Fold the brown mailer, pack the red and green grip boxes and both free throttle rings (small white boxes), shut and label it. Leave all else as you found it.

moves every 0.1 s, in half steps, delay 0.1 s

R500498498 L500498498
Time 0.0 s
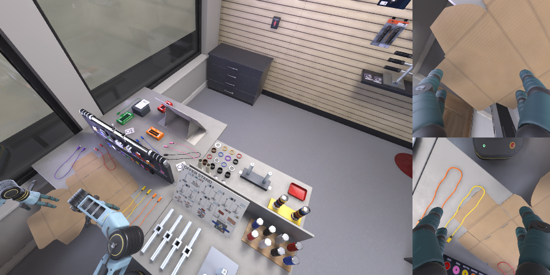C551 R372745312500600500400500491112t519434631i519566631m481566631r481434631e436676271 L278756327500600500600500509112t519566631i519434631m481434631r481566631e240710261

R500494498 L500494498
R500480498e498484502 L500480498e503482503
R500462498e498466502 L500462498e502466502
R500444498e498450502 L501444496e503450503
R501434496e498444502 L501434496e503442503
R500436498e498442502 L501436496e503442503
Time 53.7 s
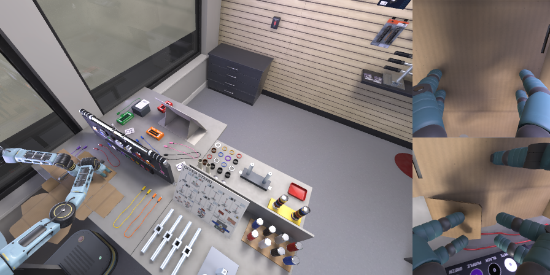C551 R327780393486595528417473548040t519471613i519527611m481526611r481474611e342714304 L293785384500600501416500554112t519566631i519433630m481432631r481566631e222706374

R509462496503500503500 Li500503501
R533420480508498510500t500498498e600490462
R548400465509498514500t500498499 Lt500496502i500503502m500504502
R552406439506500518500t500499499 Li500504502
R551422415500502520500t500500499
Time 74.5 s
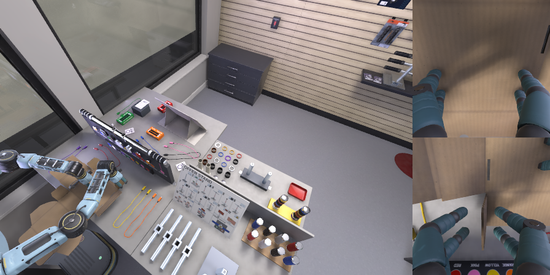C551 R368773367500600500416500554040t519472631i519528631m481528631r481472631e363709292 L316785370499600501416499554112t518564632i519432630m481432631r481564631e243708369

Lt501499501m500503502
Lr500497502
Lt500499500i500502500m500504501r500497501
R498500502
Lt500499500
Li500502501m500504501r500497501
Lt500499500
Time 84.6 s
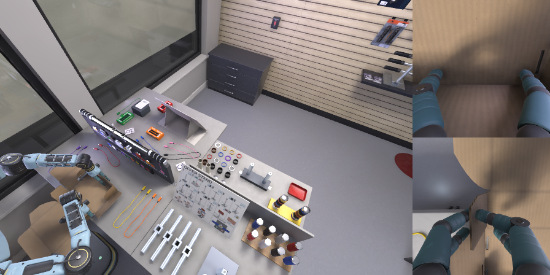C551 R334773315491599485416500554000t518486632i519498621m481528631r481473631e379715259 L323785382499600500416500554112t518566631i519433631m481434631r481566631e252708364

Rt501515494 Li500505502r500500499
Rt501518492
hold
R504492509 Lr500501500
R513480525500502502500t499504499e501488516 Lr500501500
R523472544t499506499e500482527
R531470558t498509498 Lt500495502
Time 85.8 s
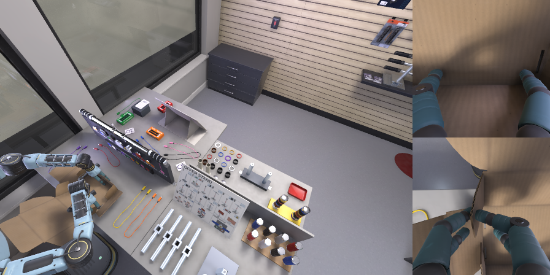C551 R341769328490598484416500554000t518487633i519498621m481528631r481473631e378712267 L323785383500600500415500553112t519566631i519433631m481434631r481566631e253708364

R533540564t500504498 Lm500501500
R529550557t500506496
R525556548t500509495
R517550534t499515493 Lm500501500r500499501
R510534521t499520491 Lm500501500
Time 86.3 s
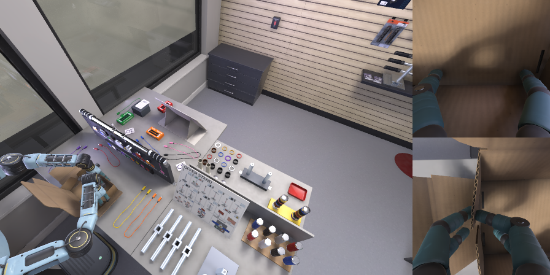C551 R348775340489598484416500554000t519484632i519498620m481528631r481473631e373714276 L323785383499600500415500553112t519566631i519434631m481433631r481566631e253708364

Rt498524489 Li500506503
hold
hold
hold
Li500507502m500500499r500500499
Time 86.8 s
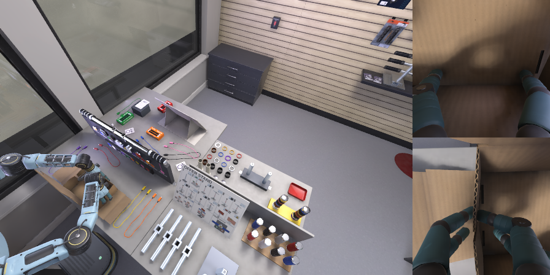C551 R349778342490598484416500554000t519487631i519499620m481528631r481472631e372715278 L323785382500600500415500553112t518566631i519433631m481434632r481566632e253708364

Lt501496502
Rt499506500m500491501r500508502
Rt498509499m500484496r500516496
Rt497513498m500484496
Rt497519495m500485495r500515495 Lm500499500r500501500
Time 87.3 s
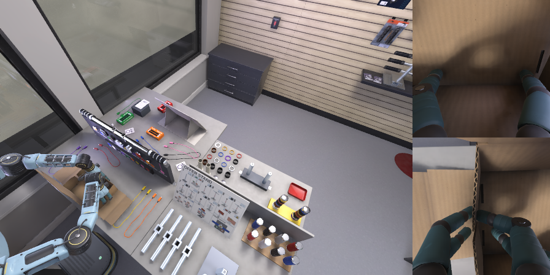C551 R349778343490598484416500554000t519485633i519498620m481522631r481478631e372715278 L323785382500600500416500554112t519566631i519434631m481435631r481566631e253708364

Rt497522492m500485494r500515494 Lm500498500
Rt499526487m500486493r500514493 Li500507503
Rt500524488m500486493r500514493 Lt500496501
Rm500486492r500514492
hold
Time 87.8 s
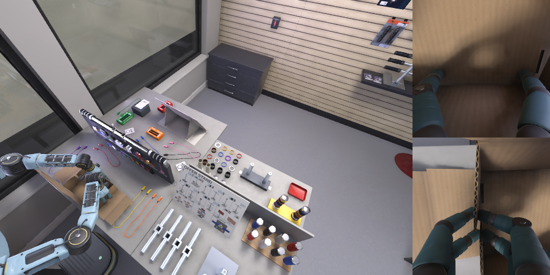C551 R349779343490598484416500554000t518488633i519500621m481507626r481493626e372715278 L323785382499600500416500554112t519566631i519434631m481433631r481567631e253708364

hold
L497478497t500488500i500513500m500512500r500489500
L498438498502500498500t500487500m500513500r500487500
L500394500502498498500t500488500m500512500r500488500
Rt501503497 L496366501t500489500i500510500m500511500r500489500
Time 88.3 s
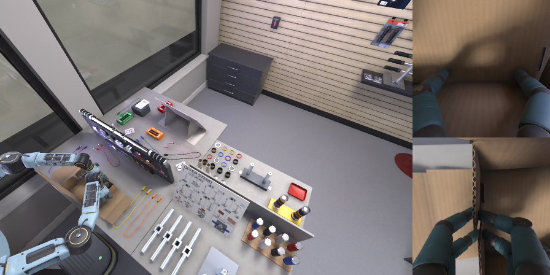C551 R349779343490598484416500554000t518488633i519500620m481507626r481493626e372715278 L323780382500600500415500553095t519555631i519444632m481443631r481557631e251707365

Rt501504496 L481360504499498496500t500488496i500511499m500512499r500488499
Rt502507494i500488494 L459368512495500493500t500489493i500511496m500511496r500488495e437440538
Rt501513492i500491495r500514492 L424394523490500488500t500494495i500510492m500509494r500491494
Rt501519491r500515492 L391420532487500483500t500497495m500505493r500495493
Rt500523491i500493497 L367440537484500478500t500490499i500516499m500516499r500485499
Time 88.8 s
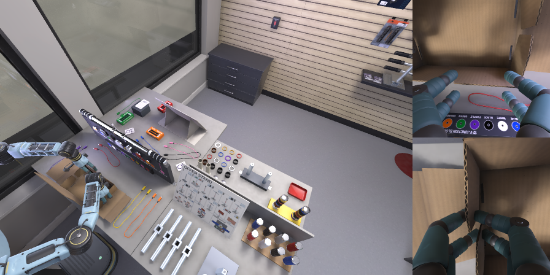C551 R349779343490598485416500554000t519484631i519496619m481506625r481493626e372715278 L316755385505600498415505553066t519541626i519459627m481458627r481541627e241696373

L358452541483500476500t500500498i500500498m500501497r500499497
L354456543483500474500
L354458543483500474500r500506498
L355462545481500473500t500502500e353490471
L359470550481500473500
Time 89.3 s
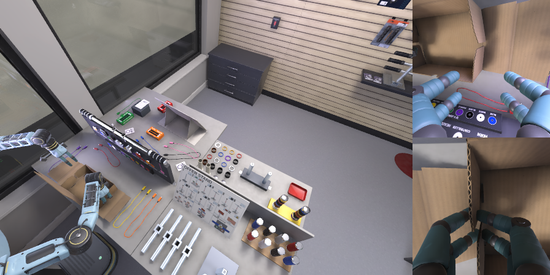C551 R349779343490598485416500554000t519487632i519499620m481506625r481493626e372715278 L289745393523597488418526551063t519540623i519461624m481461624r481539624e207695376

L372482553481500473500
L393494553483500476500
L429502538489500483500
L463502521494500491500
hold
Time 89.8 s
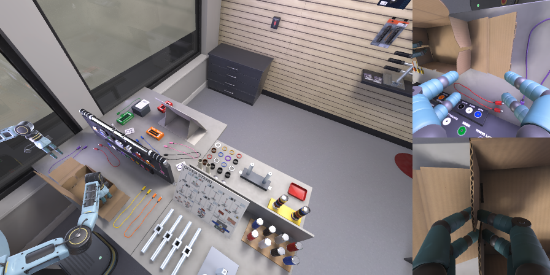C551 R349779343491598485416500554000t519487631i519500621m481506625r481493626e372715278 L267743402538590477424544547064t519540624i519460624m481460623r481540624e186694368

hold
hold
hold
hold
hold
